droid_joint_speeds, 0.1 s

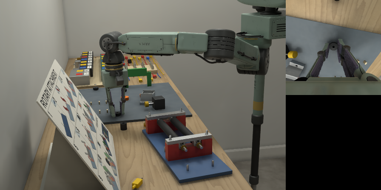R joints -46 109 92 87 71 90 -130, 783 18 30, 0 0 -100, 100 0 0, 22. Torso joints 591. Base. Camera 1058 1336 483, -26 -92 -29, -96 29 -5

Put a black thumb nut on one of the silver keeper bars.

[-0.06, 0.15, -0.13, -0.05, -0.14, 0.15, 0.06, 0.86, 0.001, 0.000, 0.000, 0.00]
